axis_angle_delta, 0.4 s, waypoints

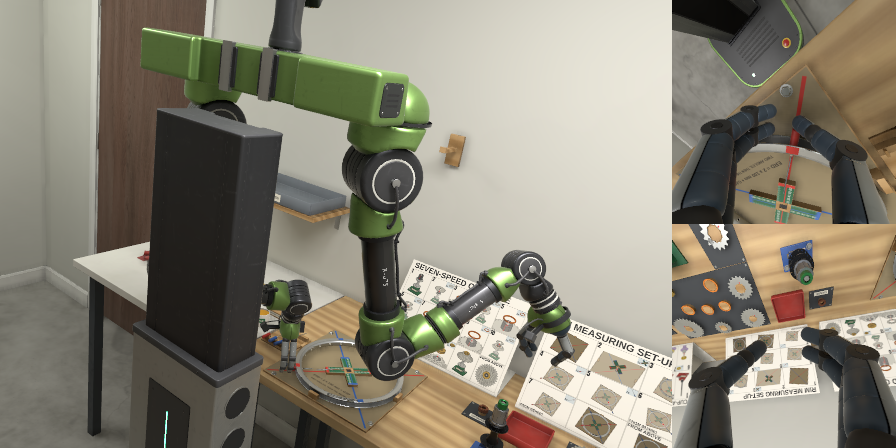R 455 -516 324, 37 -4 -93, 10 99 0, 38, tips 0 -28 145, 12 27 147, -12 27 147. L 326 112 28, -12 -13 -98, 69 70 -18, 17, tips 0 18 146, 12 -17 146, -12 -17 147. Base. Camera -752 -695 914, 79 52 -31, 59 -80 16

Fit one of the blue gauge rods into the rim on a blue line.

right position: 0.0 0.0 0.0; gripper: 3.9; thumb: 0.0 0.0 0.0; index: 0.0 0.0 0.0; middle: 0.0 0.0 0.0
left position: 1.8 1.5 2.2; rotation: 0.19 -0.09 0.98 2.5; gripper: 1.8; thumb: 0.0 0.0 0.0; index: 0.0 0.0 0.0; middle: 0.0 -0.1 0.0
base: 0.0 0.0 0.0
